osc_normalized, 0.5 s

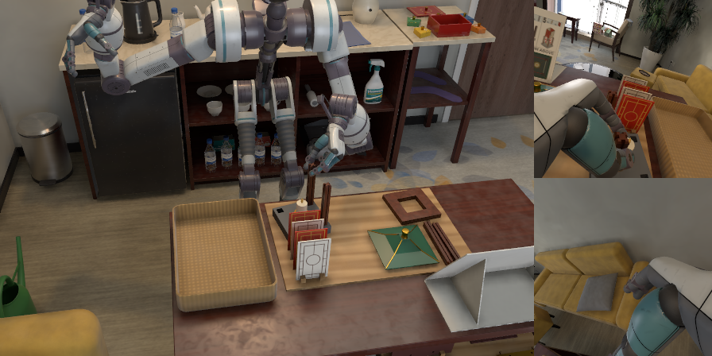R 394 -653 1257, 75 33 -58, 18 -94 -29, 119, tips 21 -14 152, 30 130 154, 6 130 155. L 704 20 972, 20 -72 -67, -96 -28 1, 7, tips 22 -39 153, 24 -77 154, 9 -56 79. Base. Camera 2075 -375 2015, -78 14 -61, 17 99 1

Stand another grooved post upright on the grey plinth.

[0.000, 0.000, 0.000, 0.000, 0.000, 0.000, -1.00, 0.000, 0.000, 0.000, 0.000, 0.000, 0.000, 0.000, 0.000, 0.000, 0.006, 0.032, 0.185, 0.000, 0.001, 0.028, 0.80, -0.002, 0.024, 0.001, -0.007, -0.024, 0.001, 0.000, 0.000, 0.000, 0.000, 0.000, 0.000]
